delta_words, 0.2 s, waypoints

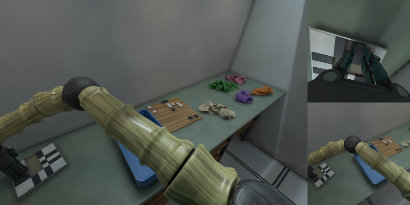R -675 665 324, -1 100 0, -76 -1 65, 25. Base. Camera 705, 0 60 80, 100 0 0

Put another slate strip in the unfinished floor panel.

R up 1 open 10
